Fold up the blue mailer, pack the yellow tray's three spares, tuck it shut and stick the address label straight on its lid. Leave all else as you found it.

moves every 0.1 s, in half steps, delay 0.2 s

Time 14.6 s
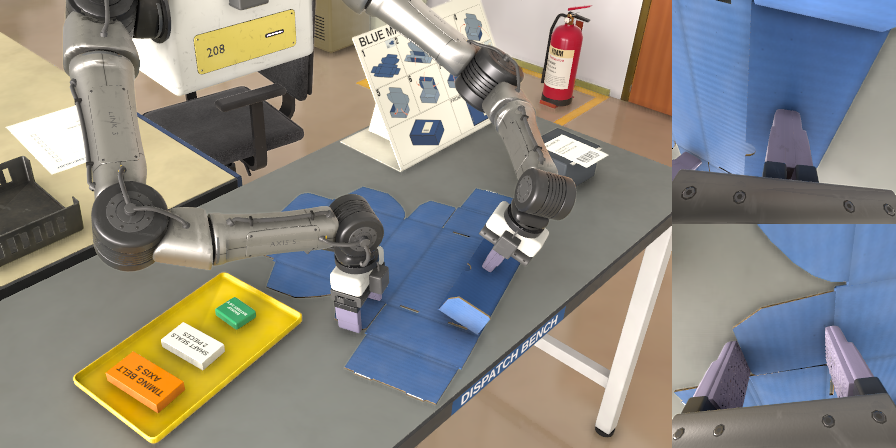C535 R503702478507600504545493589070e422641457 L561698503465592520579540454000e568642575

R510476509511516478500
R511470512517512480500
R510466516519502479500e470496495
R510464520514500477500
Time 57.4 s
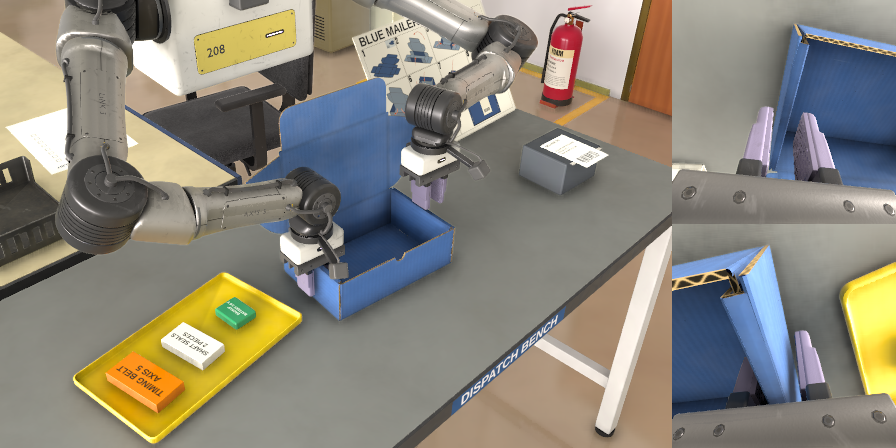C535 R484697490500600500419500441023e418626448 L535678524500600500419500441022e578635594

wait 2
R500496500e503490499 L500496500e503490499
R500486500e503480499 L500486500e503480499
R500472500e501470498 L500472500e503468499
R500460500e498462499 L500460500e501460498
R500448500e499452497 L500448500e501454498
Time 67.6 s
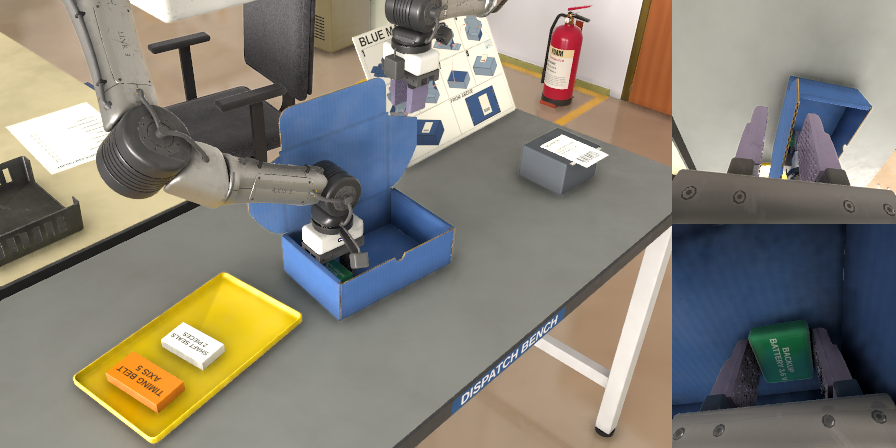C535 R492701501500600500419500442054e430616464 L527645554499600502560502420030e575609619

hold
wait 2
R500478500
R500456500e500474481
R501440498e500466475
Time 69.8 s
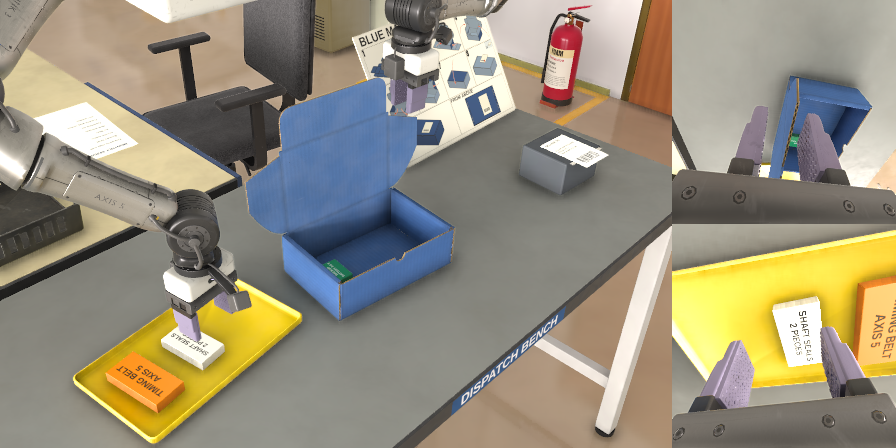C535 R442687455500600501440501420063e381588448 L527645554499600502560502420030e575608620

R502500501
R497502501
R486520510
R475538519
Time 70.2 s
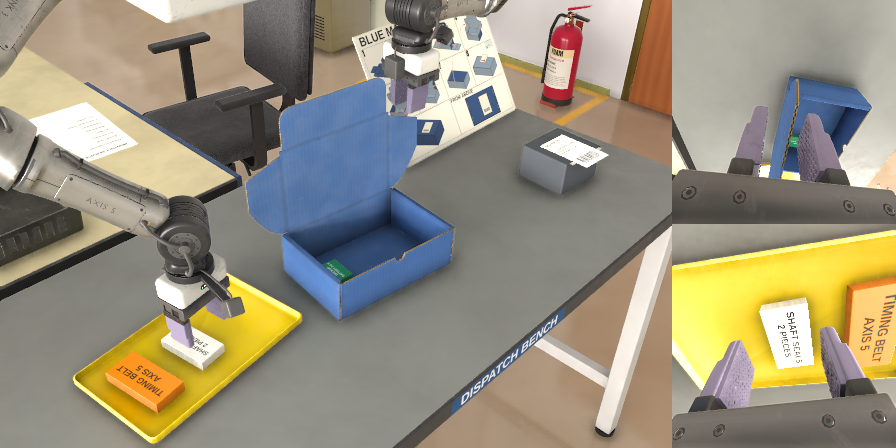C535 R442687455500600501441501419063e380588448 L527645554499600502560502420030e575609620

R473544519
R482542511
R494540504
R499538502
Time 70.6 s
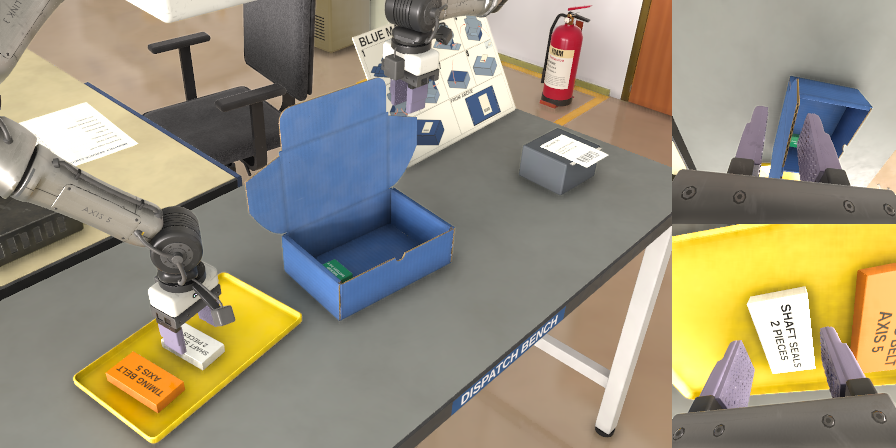C535 R437695458500600501441501420063e379591449 L527645554499600502560502420030e575609619

R500524500
R500510500
hold
R500500500498500499497
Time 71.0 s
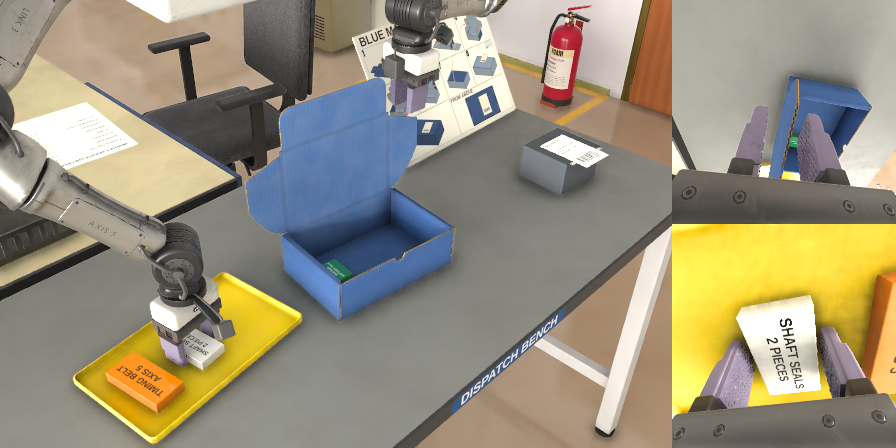C535 R437701458500600501441501419063e381595450 L527645554499600502560502420030e575609619

R500500500500500500496
hold
hold
R500498500500500500497
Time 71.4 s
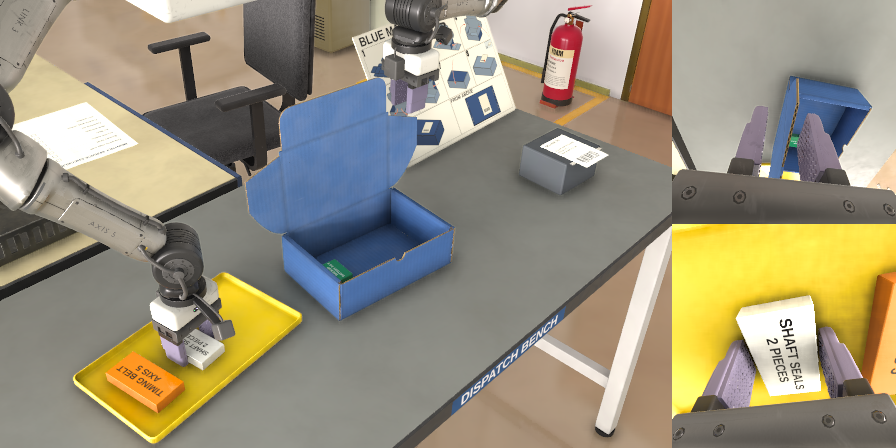C535 R437701458500600501441501420060e381596450 L527645554499600502560502420030e575609619

hold
R500500500500500500497
hold
R500500500500500500497
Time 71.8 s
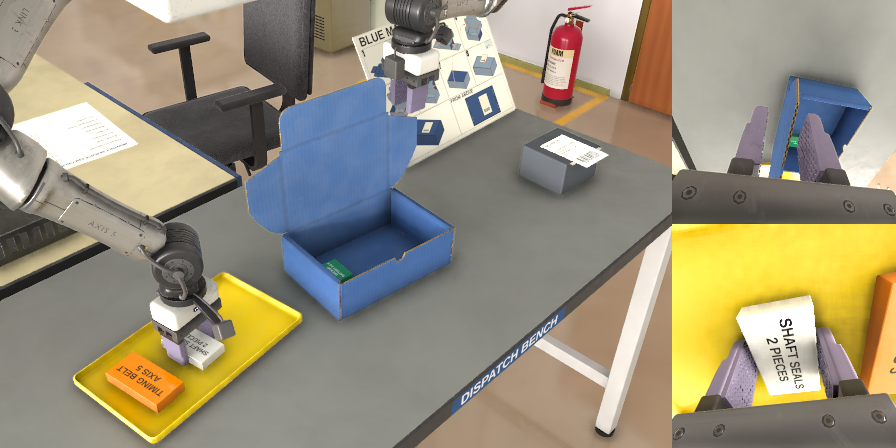C535 R437701458500600501441501419053e381596450 L527645554499600502560502420030e575609619

hold
R500500500500500500497
R500500500
hold
hold
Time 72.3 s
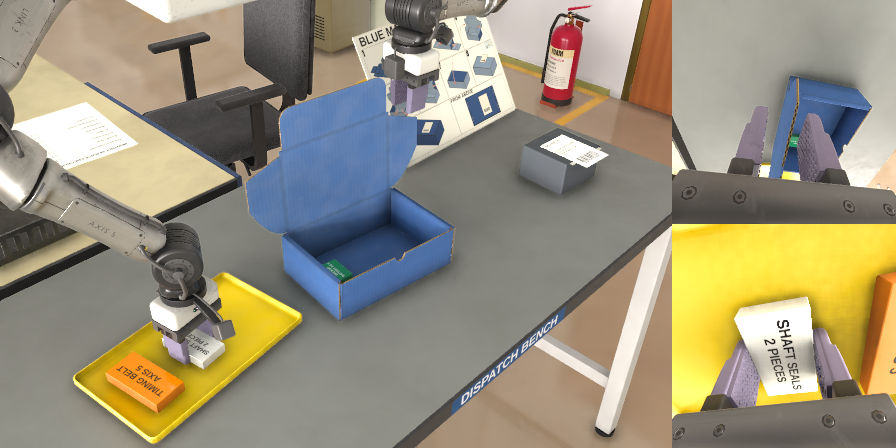C535 R437701458500600501441501419049e381596450 L527645554499600502560502420030e575609619

R500472500
R502444501
R510436503
R520446511500502500500
R544454527500506500500
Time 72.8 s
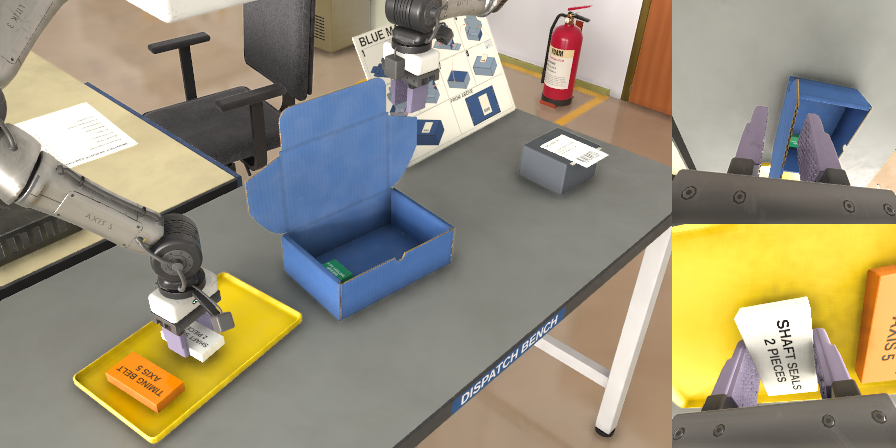C535 R437697458500600501441501419049e379592450 L527645554499600502560502420030e575608620

R567458539500512500500
R592458553500514500500
R608456562500516500500
R612462570500516500500e603516493
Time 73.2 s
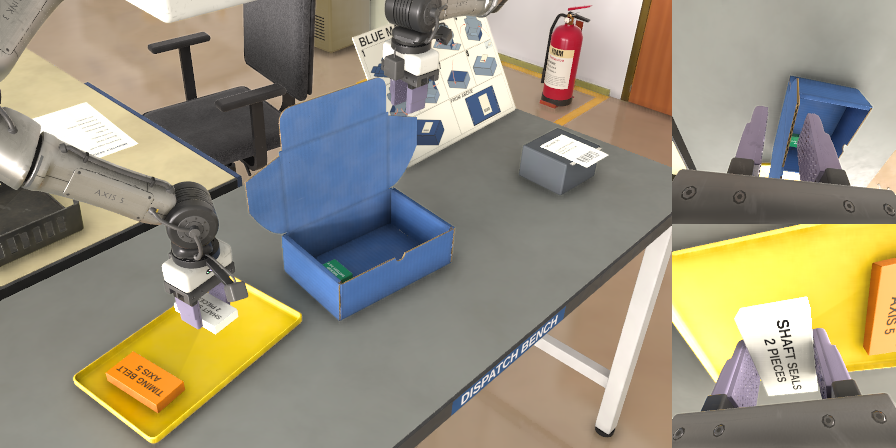C535 R443686462501600500438501421049e381590448 L527645554499600502560502420030e575609620

R608470570500516500500
R598482574500514500500
R587494574500512500500
R583500575500510500500
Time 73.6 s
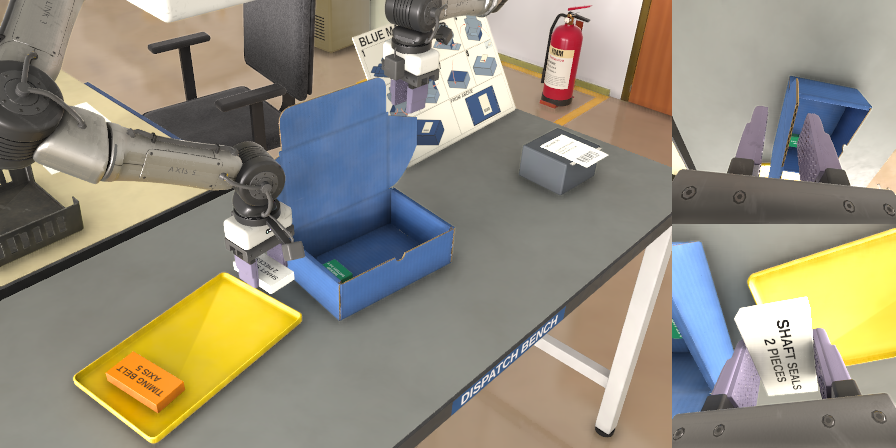C535 R468677477501600500429501430049e401594447 L527645554499600502560502420030e575608619

R583502575500508500500
R582502577500508500500
R582502577500510500500
R582502577500510500500
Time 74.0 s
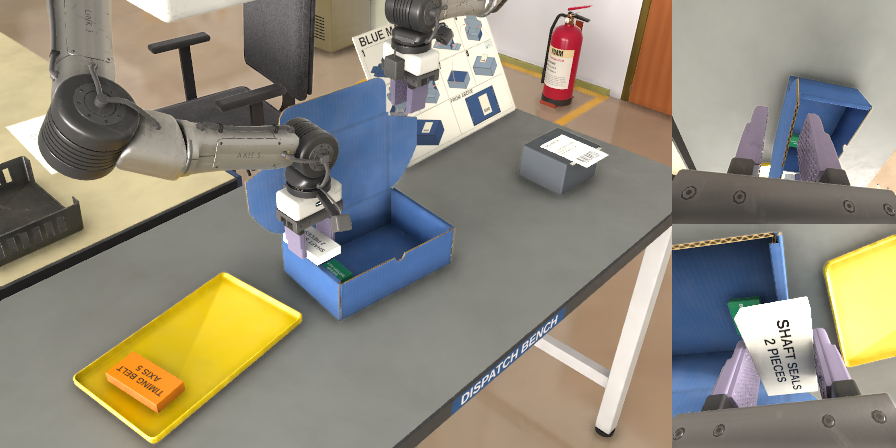C535 R486677493500600500423500436049e421601452 L527645554499600502560502420030e575608619

R578502571501508498500
R549500545501504498500
R516500516500502500500
R499500497
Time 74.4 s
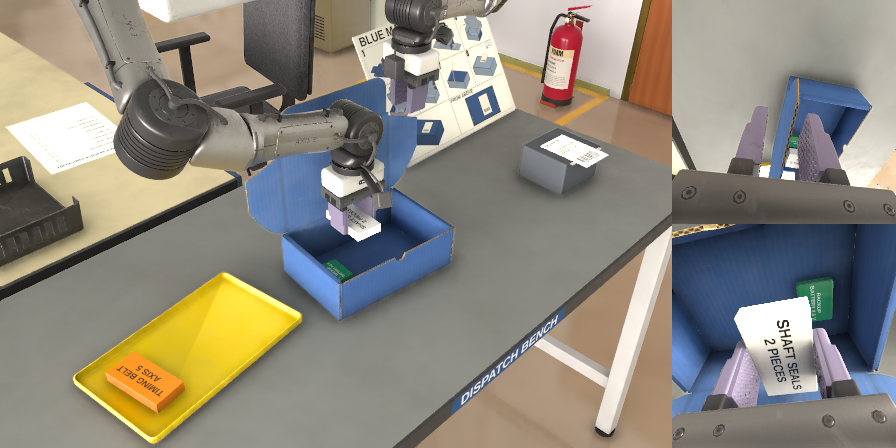C535 R503677509500600500419500441049e440607462 L527645554499600502560502420030e575608619

hold
hold
hold
R500534500
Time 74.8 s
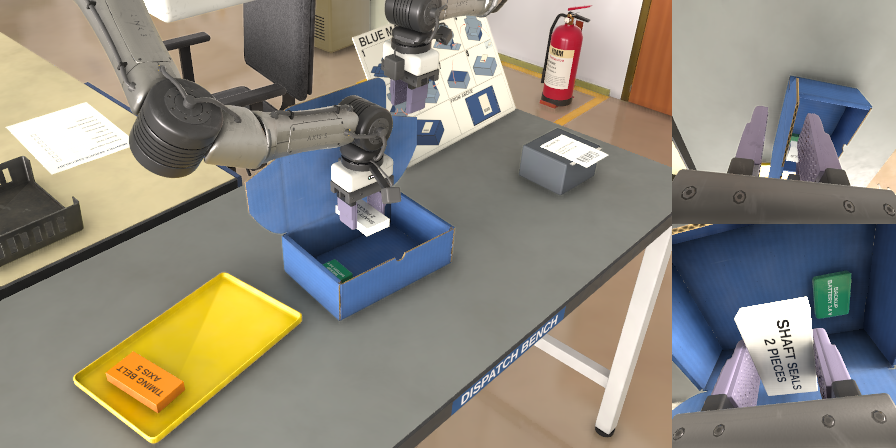C535 R505677511500600500419500442049e442607464 L527645554499600502560502420030e575608620

R500570500
R499588502
R500582500
R500560500
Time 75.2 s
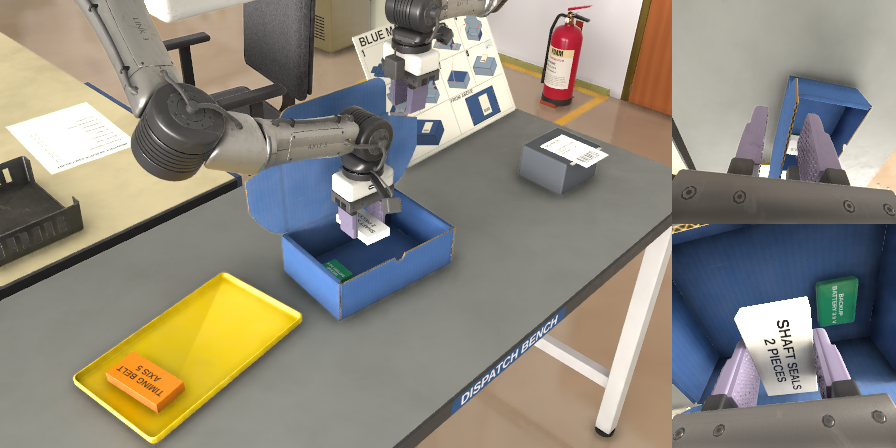C535 R505684511500600500419500442049e442611466 L527645554499600502560502420030e575608620

R500540500e505514512
R500528500
R501524498500500500509
R500516500
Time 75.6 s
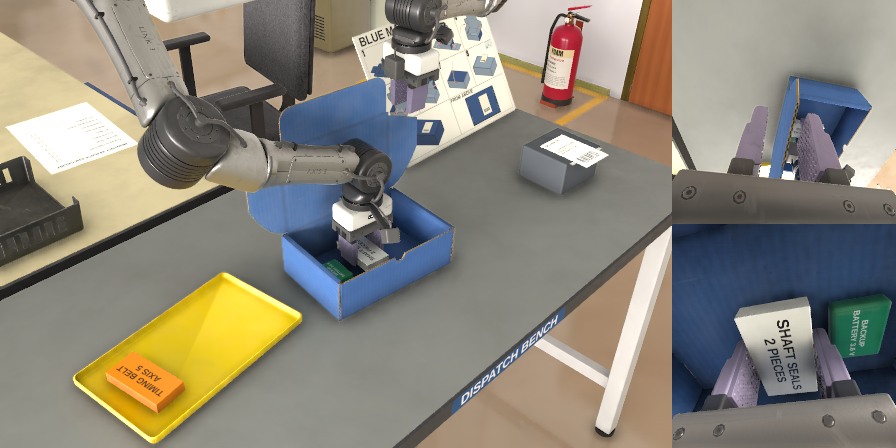C535 R505698511500600500419500442049e443617471 L527645554499600502560502420030e575609619

hold
hold
hold
hold
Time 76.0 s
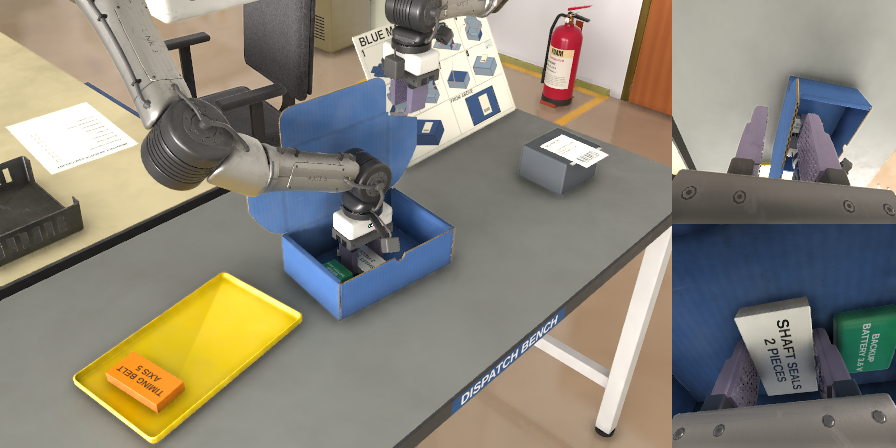C535 R505701511500600500419500442053e443618472 L527645554499600502560502420030e575609619

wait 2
R500480500
R500458500
R501438498
R501430498
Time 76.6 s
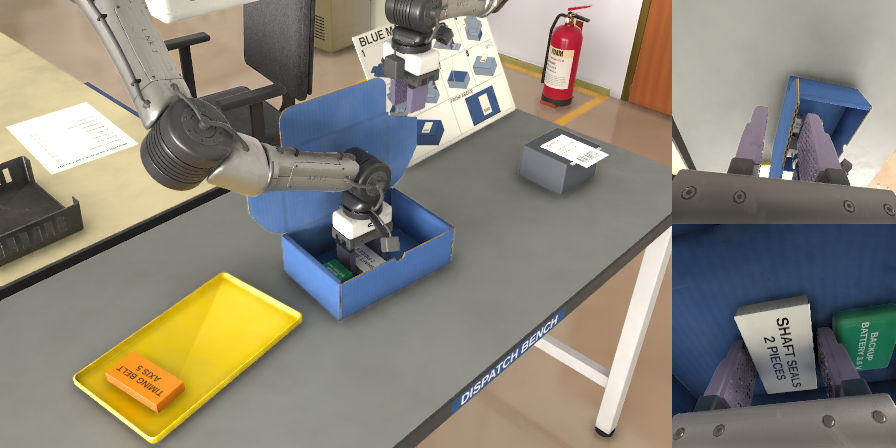C535 R505701511500600500419500442058e443617472 L527645554499600502560502420030e575609619

R500422500
R494422494500500500511
R464446463500496500500
R426476430500494500500
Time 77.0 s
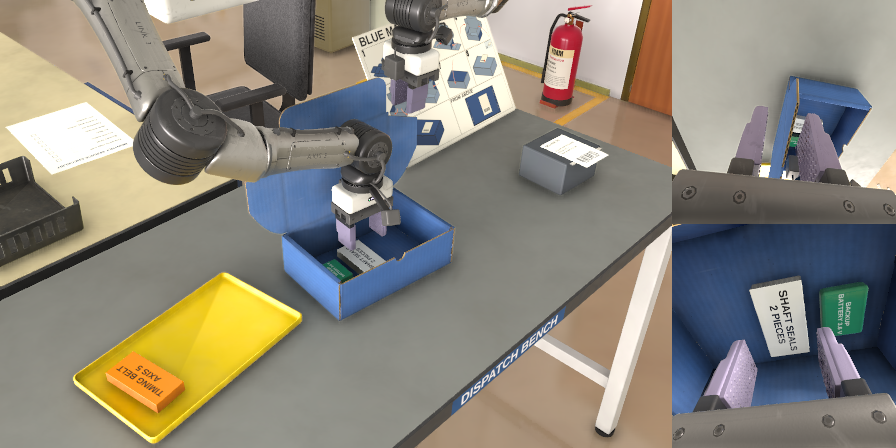C535 R505685511500600500419500442058e442611466 L527645554499600502560502420030e575609619

R402494412500492500500
R403496410502492501500
R409494412501492503500
R407494411499492502500e398454463
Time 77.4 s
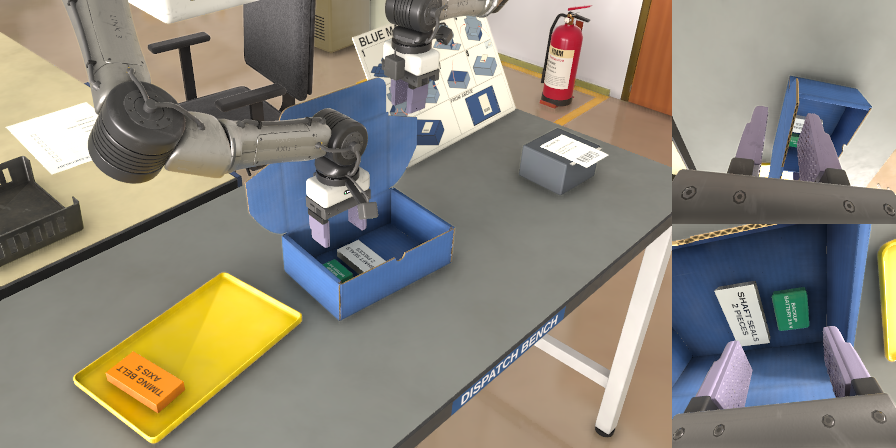C535 R492678499501600500421501438069e428604456 L527645554499600502560502420030e575609619

R405498410500490500500
R405504410500490500500
R408512414500488500500
R408520414500488500500
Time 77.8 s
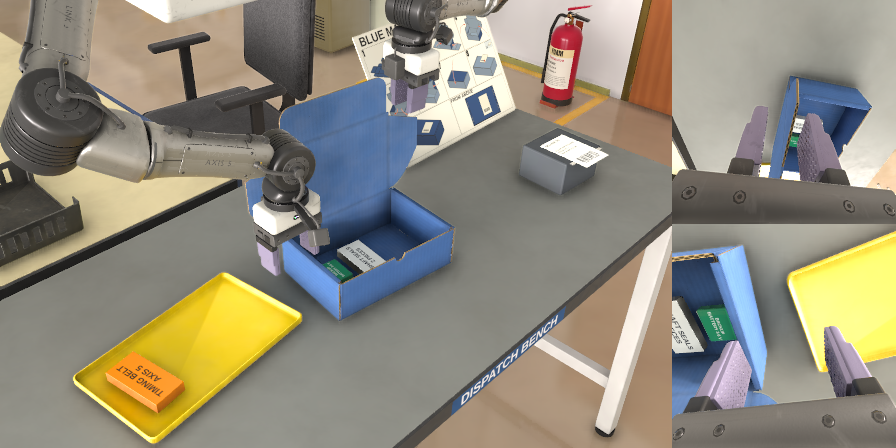C535 R473677480500600500425501434069e406595448 L527645554499600502560502420030e575608620

R409524412500488500500
R407526411500488500500
R408526414500488500500
R408526414499488502500
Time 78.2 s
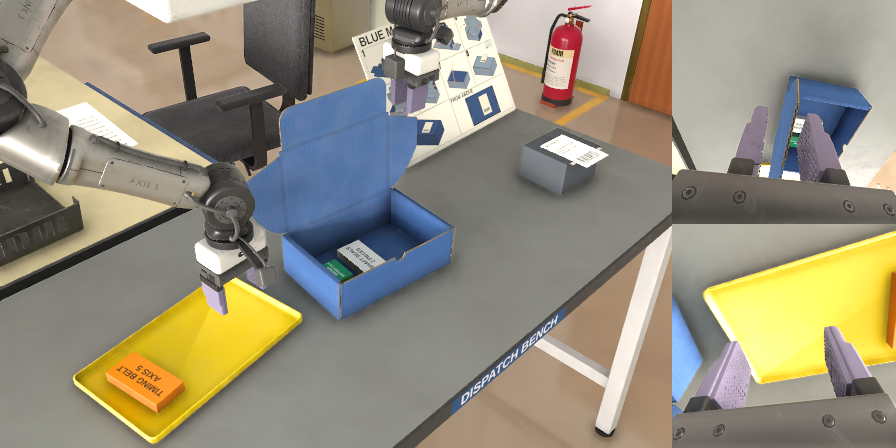C535 R453680461501600501431501427069e386589447 L527645554499600502560502420030e575609620

R408524414497486501500
R415522418498488499500e459486510
R445514449500492500500e480488504
R481506479
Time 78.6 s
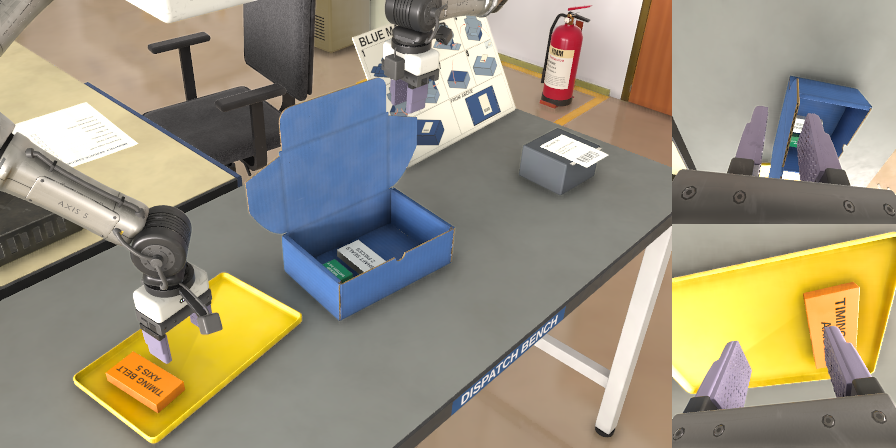C535 R434686443500600500438500421069e373585449 L527645554499600502560502420030e575609620

hold
hold
R484518512
R472538521
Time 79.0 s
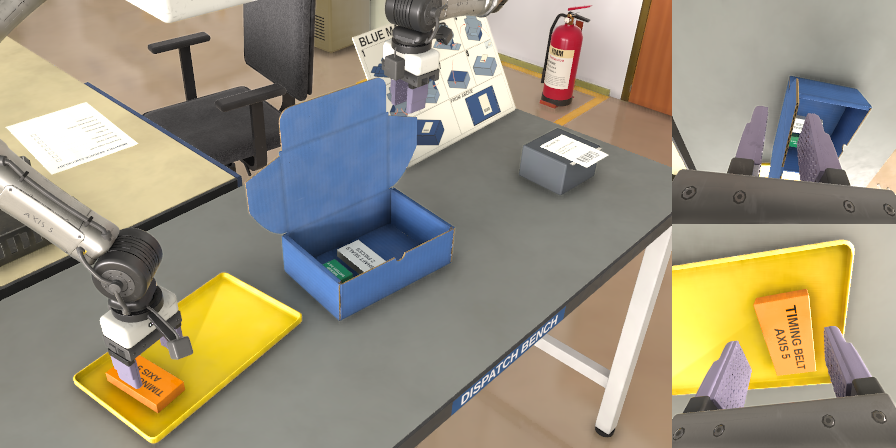C535 R427688436500600501441501419069e370584450 L527645554499600502560502420030e575609620

R472546522
R484542512
R492540504
R499538502
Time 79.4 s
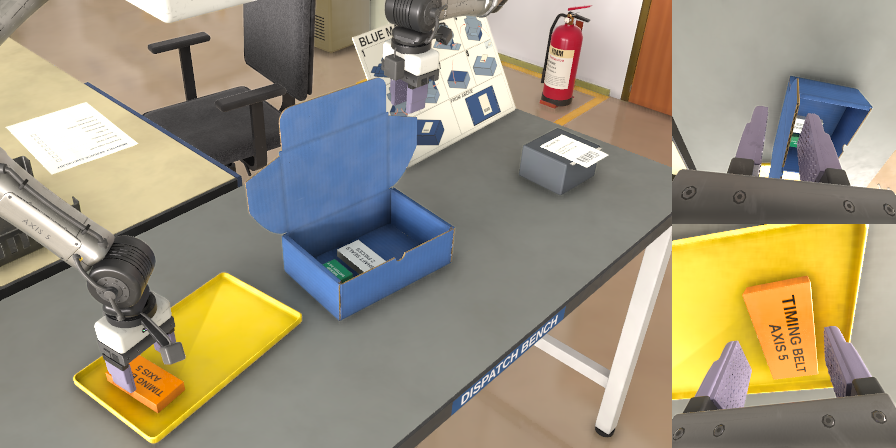C535 R423693439500600501441500419069e369587451 L527645554499600502560502420030e575609619

R501524503
R500510500
hold
R500500500500500500497
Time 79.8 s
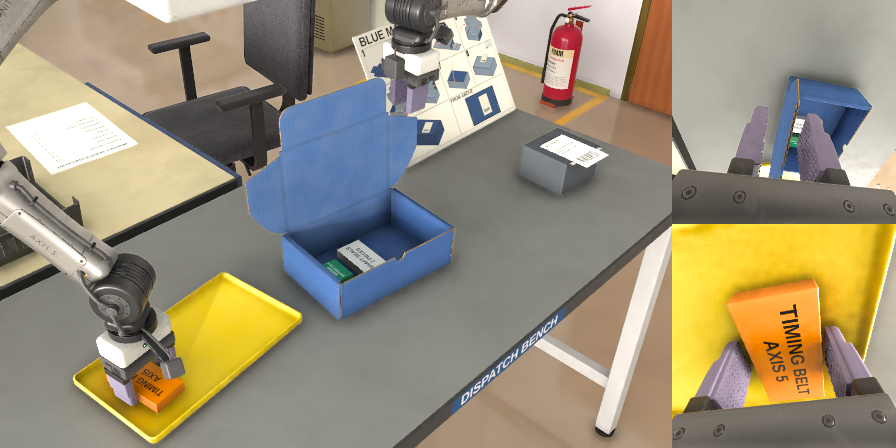C535 R422701440500600501441501419069e372591451 L527645554499600502560502420030e575609619

R502498501500500500496
hold
hold
R500500500500500500497
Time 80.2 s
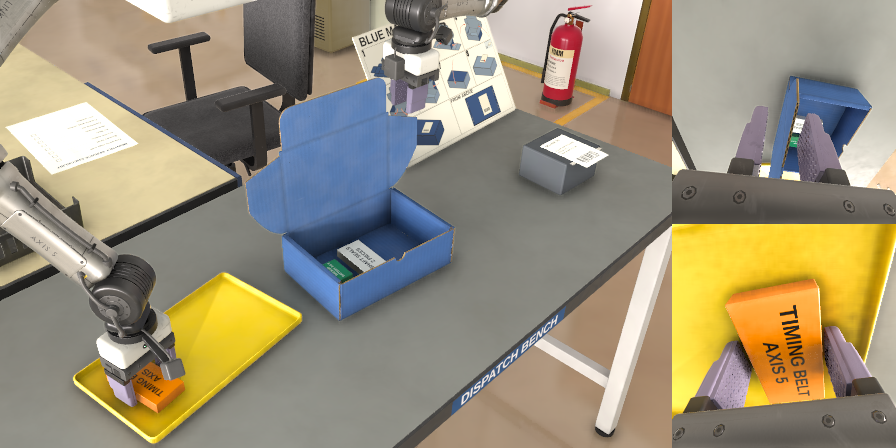C535 R422701440500600501441500419067e372591451 L527645554499600502560502420030e575609619

hold
R500500500500500500497
hold
R500500500500500500497
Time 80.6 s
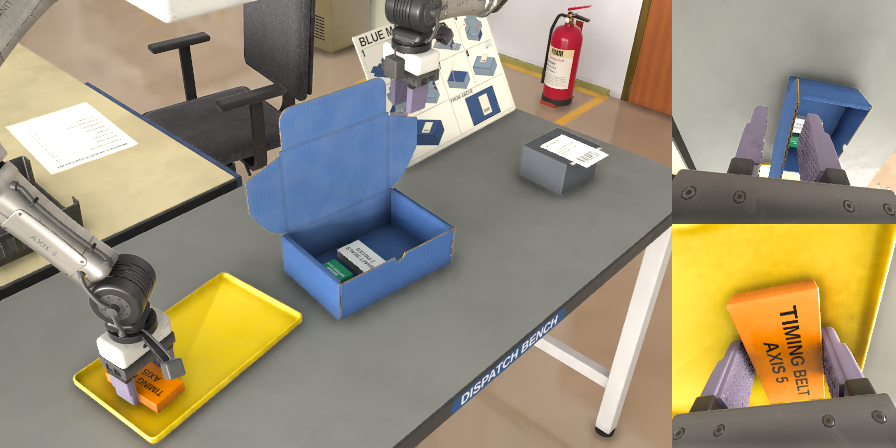C535 R422701440500600500441500419062e372591451 L527645554499600502560502420030e575609619

hold
R500500500500500500497
hold
hold
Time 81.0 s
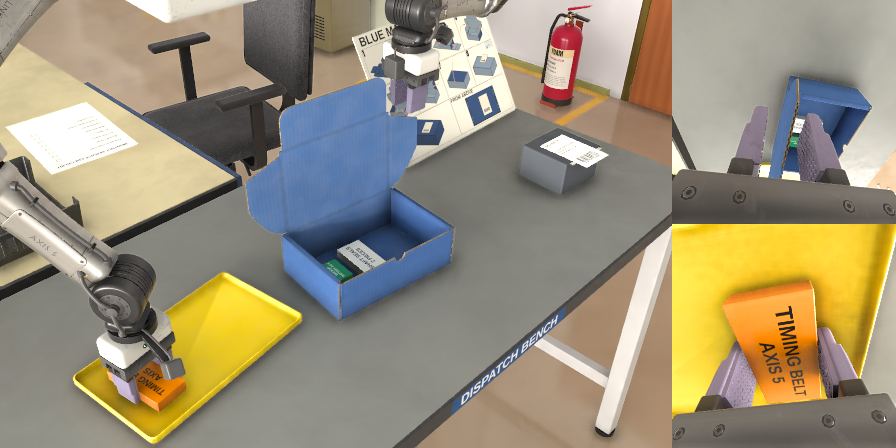C535 R422701440500600500441500419056e372591451 L527645554499600502560502420030e575609619

hold
R500472500
R502446501
R507438504
R517450514500502500500
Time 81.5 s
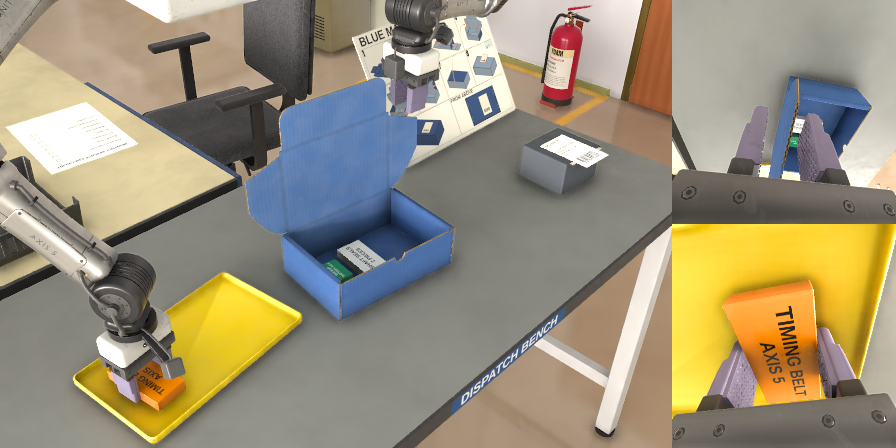C535 R422699440500600501441500419054e371590451 L527645554499600502560502420030e575609619

R536462531500506500500
R557470546500508500500
R582472564500508500500e547506484
R601472577500510500500
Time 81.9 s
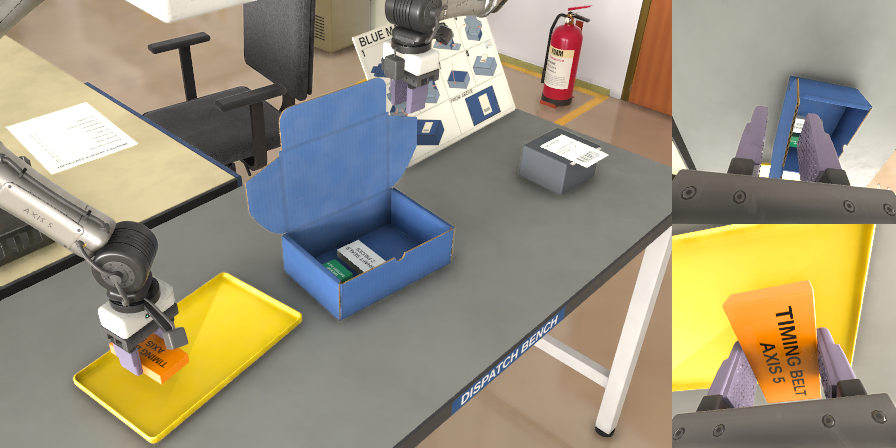C535 R424689442500600500440500420054e368585451 L527645554499600502560502420030e575609620

R610470584500512500500
R609472586502512501500
R607472585502512501500
R607474585500512500500
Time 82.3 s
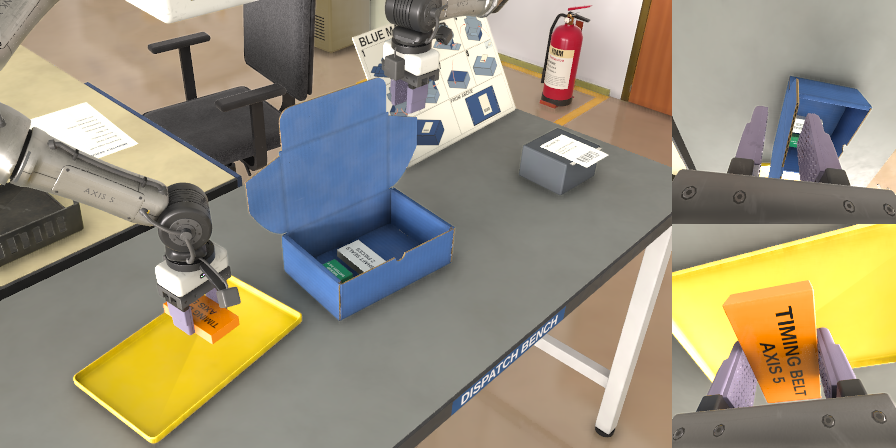C535 R445682458500600500434500425054e380588448 L527645554499600502560502420030e575609619

R601480583501510498500
R596488579501510498500
R590494573500508500500e602526516
R588498572500506500500e602526522
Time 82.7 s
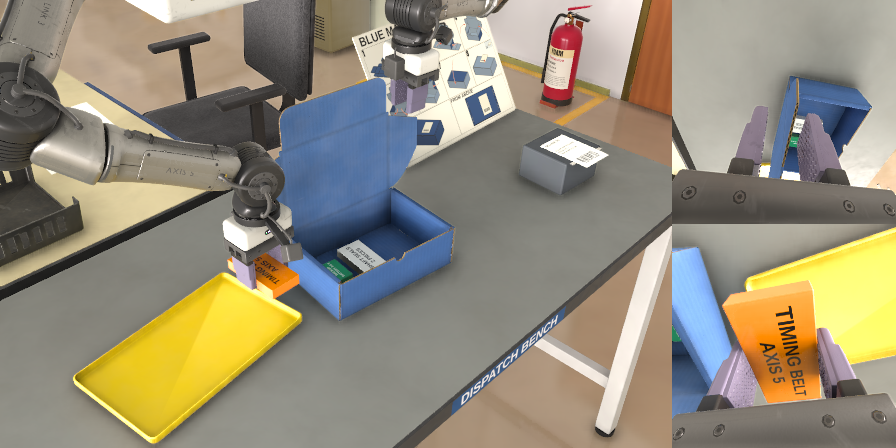C535 R467677476500600500428500431054e400594447 L527645554499600502560502420030e575609619

R586500572500506500500e598526527
R584502573500506500500
R585502574500506500500
R586500572501506498500
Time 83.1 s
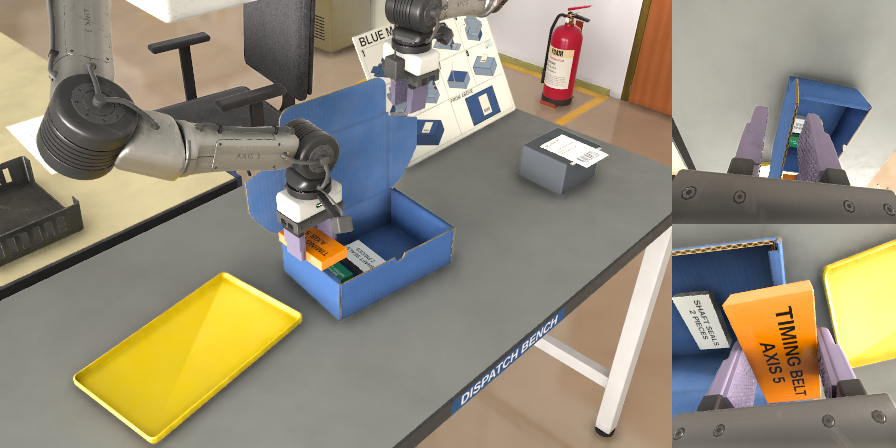C535 R486676491500600500424500435054e421600452 L527645554499600502560502420030e575609619

R586500572501506498500
R584502571500508500500
R585502574500508500500
R581500568500506500500
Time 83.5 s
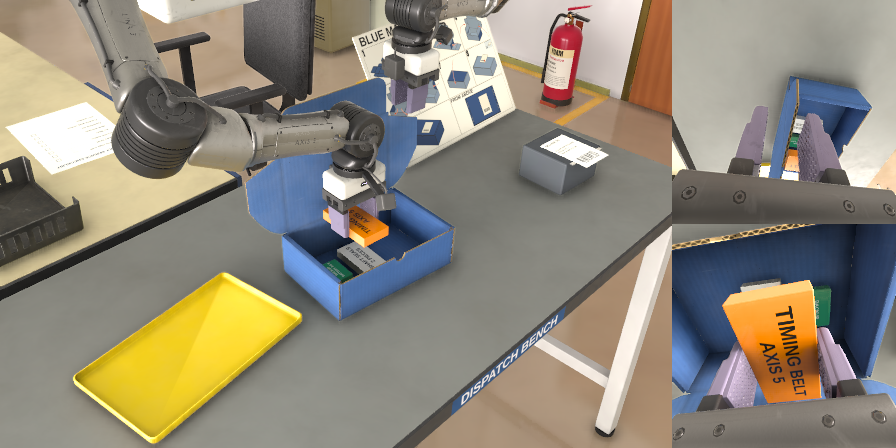C535 R504677507501600500421501438054e440606461 L527645554499600502560502420030e575609619

R551500544
hold
hold
hold
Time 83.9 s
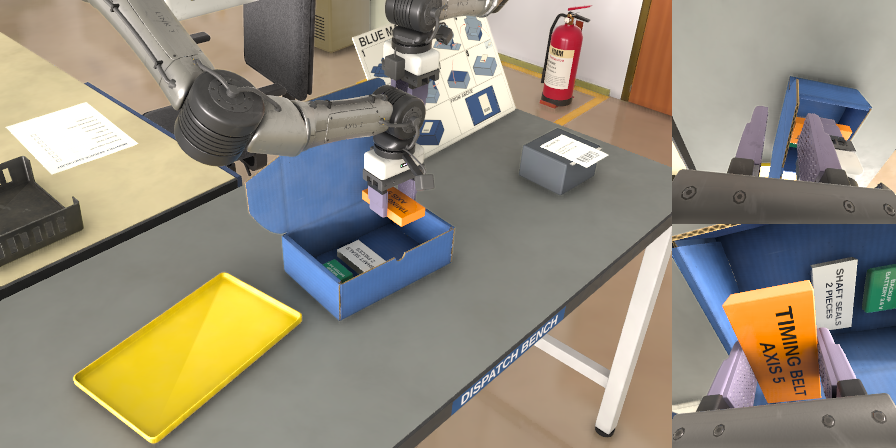C535 R520677520500600500419500442054e456609474 L528645554499600502560502420030e575609619

hold
hold
R500534500
R500568500
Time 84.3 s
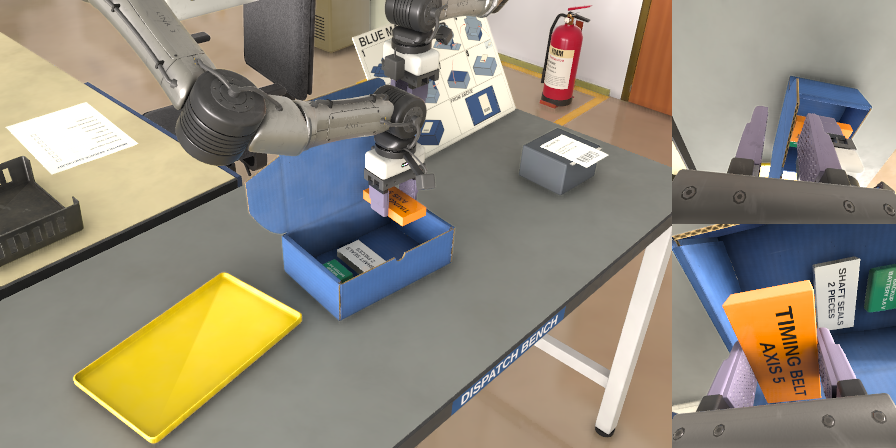C535 R519677520500600500419500442054e455609474 L527645554499600502560502420030e575609619

R499586502
R499582502
R500562500
R500540500
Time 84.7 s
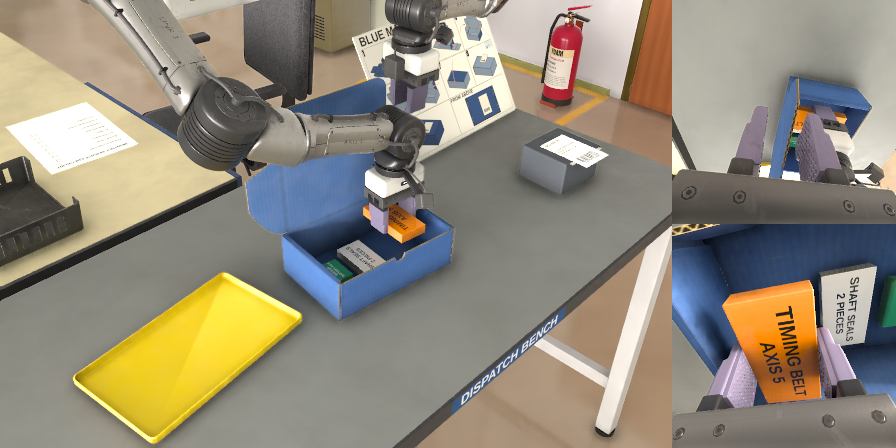C535 R520688520500600500419500442054e455614478 L527645554499600502560502420030e575609619

R501528498
R499526497500500500509
R500516500
hold
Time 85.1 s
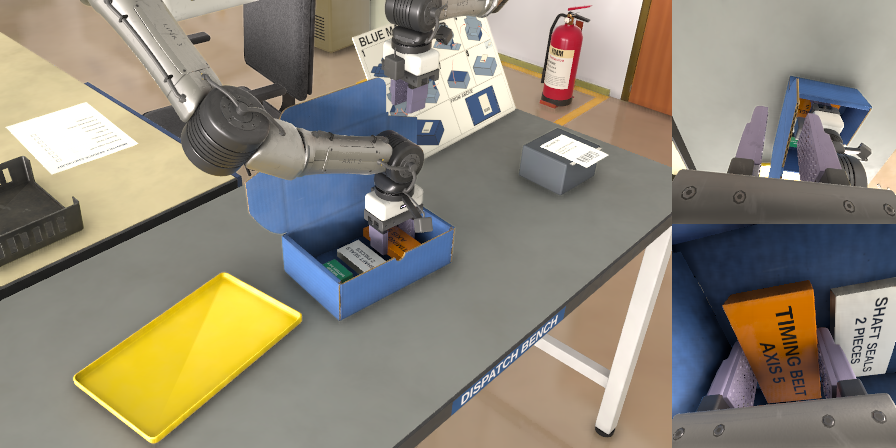C535 R520698520500600500419500441054e455619483 L527645554499600502560502420030e575609619

hold
hold
hold
R500480500
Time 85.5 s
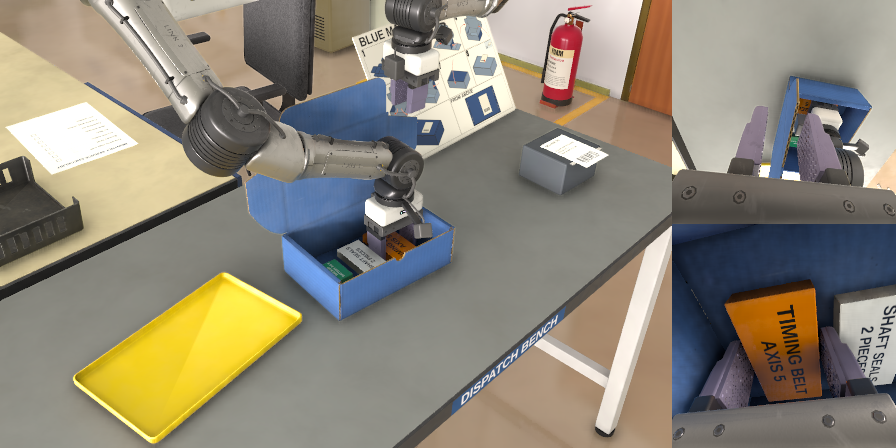C535 R520701520500600500419500441063e455620484 L527645554499600502560502420030e575609619

R500458500e501476477
R501440498e503468472
R501430498e502466469
R500422500e500462466
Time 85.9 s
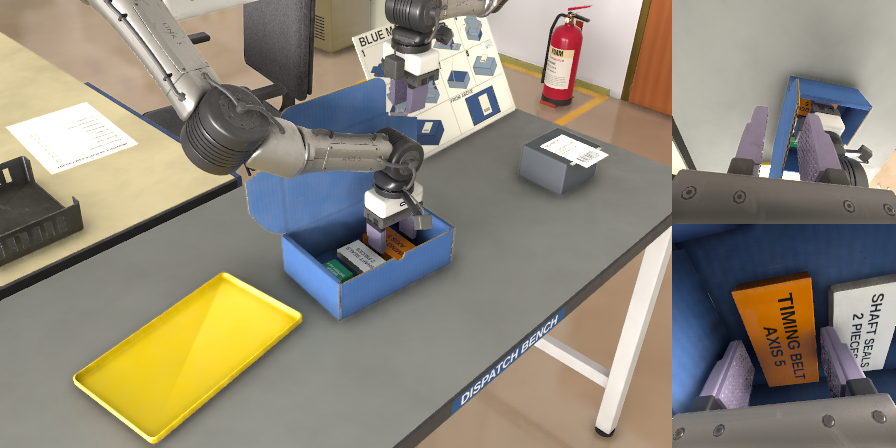C535 R519697520500600500419500441063e455618482 L527645554499600502560502420030e575609619

R495418496500506500467
R469428478500528500500
R442444458501552498500
R425452444501566498500
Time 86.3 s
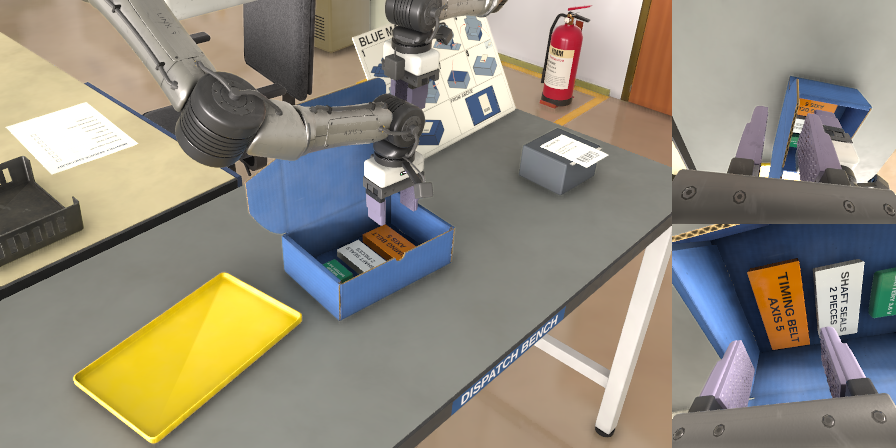C535 R519679519501600500417501445063e455610475 L527645554499600502560502420030e575609620

R424452442501568498500
R427452445500568500500
R425454444500568500500
R425454444501568498500
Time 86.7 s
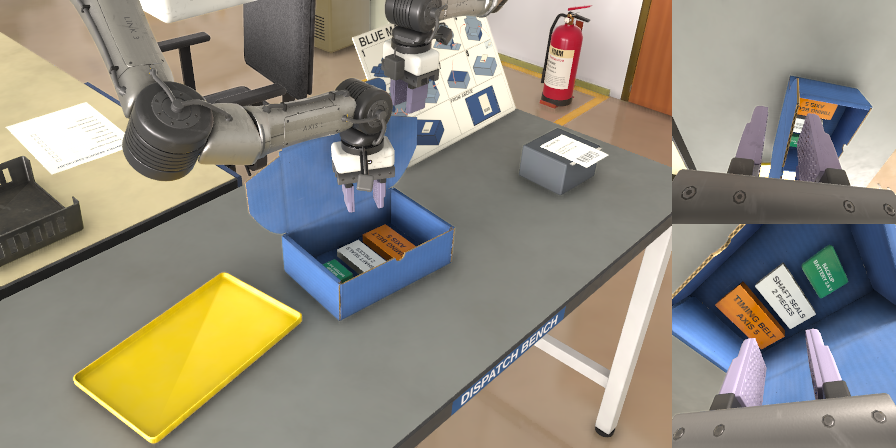C535 R506669510502600500402502481039e440608463 L527645554499600502560502420030e575609620

R425452444499568497500
R425452444500568500500
R427454445500566500500
R431456448500562500500
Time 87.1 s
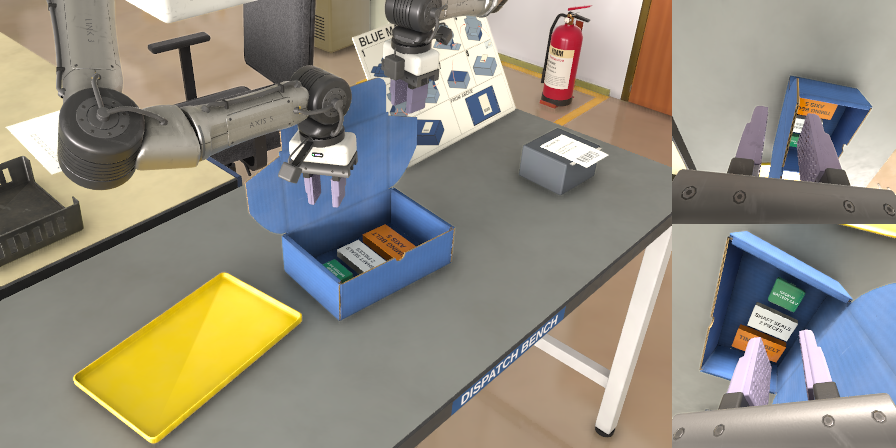C535 R490659498504600498405504530030e421606454 L527645554499600502560502420030e575609620

R436460458501556498500
R445468476501546498500
R453476497500532500500
R460484521500520500500
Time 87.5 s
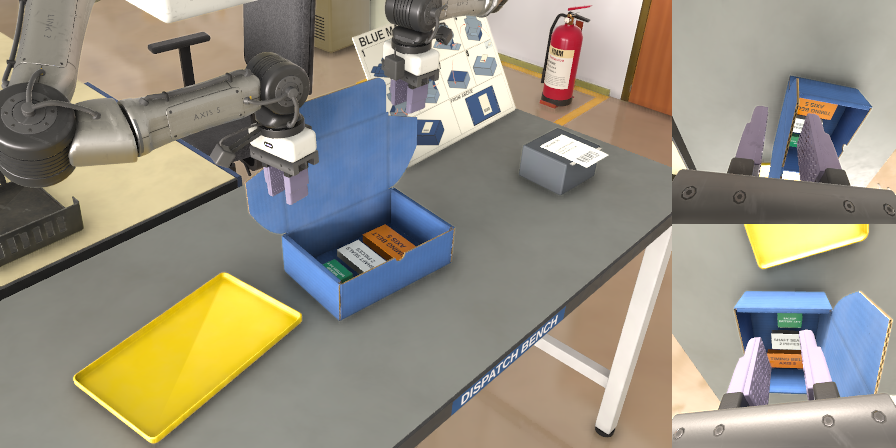C535 R474648487504600497431505572030e402602450 L527645554499600502560502420030e575609620

R462490540500512500500
R456496566499506502500
R455498582499502502500e507524511
R470500560e508516507
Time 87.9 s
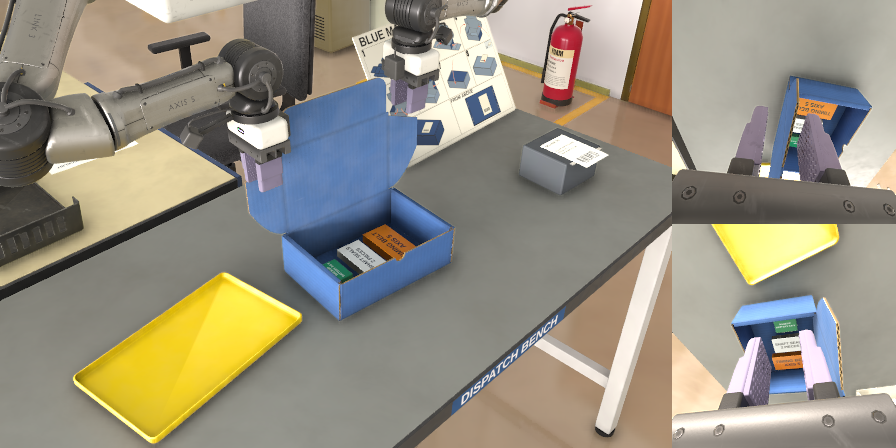C535 R465645492504600496442505581030e394601451 L527645554499600502560502420030e575609620

R489500522500500500500
hold
hold
R506518502 L505514491493502496500
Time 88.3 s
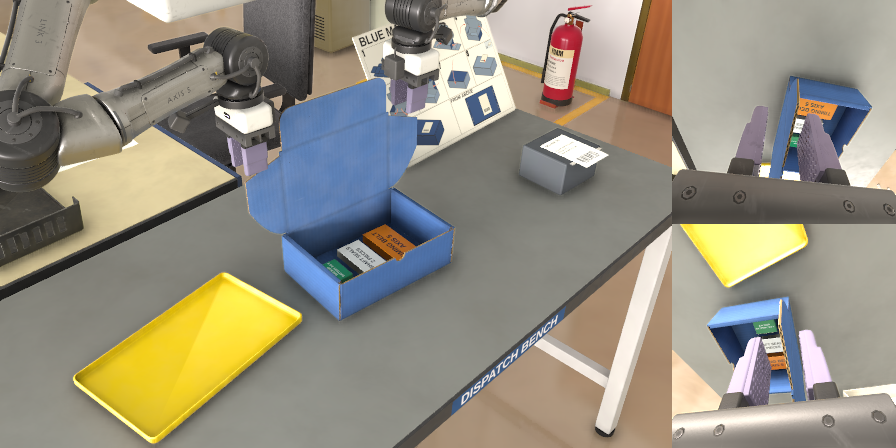C535 R460645502503600496442505581030e395605452 L527645554499600502560502420030e575608620

R508534502 L510528482488504492500
R506544500 L509540486
R504544499 L504544493497500497500
R503546499 L501548496498500499500
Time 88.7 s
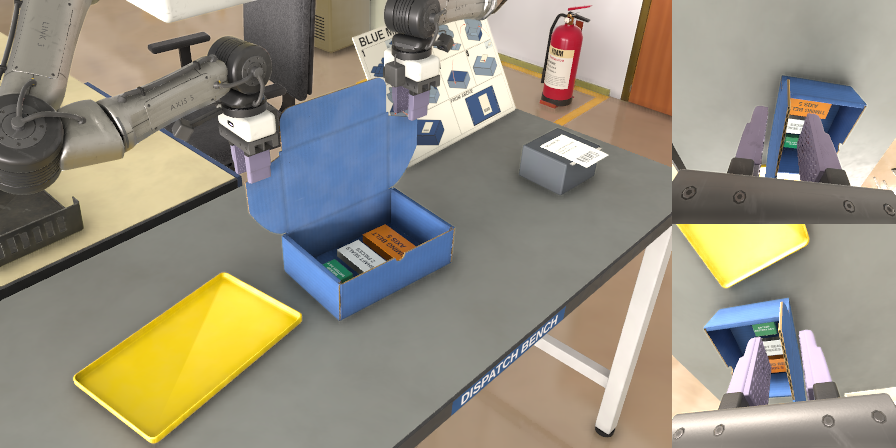C535 R461650502503600496442505581030e396606453 L529649552502600497558496419030e574609620

R501542498 L501546498
R501526498 L501530498
R501510498
L500500500
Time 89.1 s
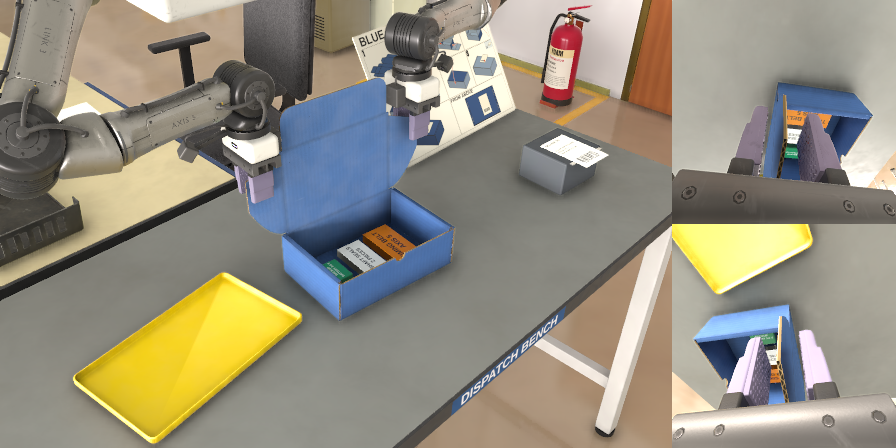C535 R461659502503600496442505581030e394610455 L529659551503600496558495419030e572612622

R500500500500500500470 L500498500500500500470
hold
L500500500
hold
hold
